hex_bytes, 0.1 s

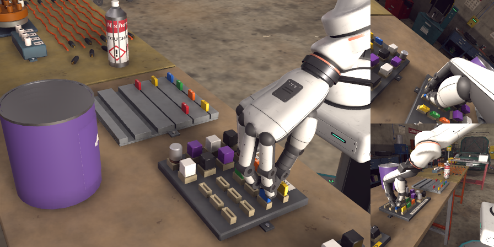R 152 485 605, -6 100 -3, -86 -7 -50, 0, tips 21 60 176, 33 71 178, 8 71 174, -14 57 86, -30 57 78. Base. Camera 532, 1 52 85, 100 -2 0

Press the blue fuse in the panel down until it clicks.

800800800800800800FF58008008008008008008008008008018017F1800800800800800800
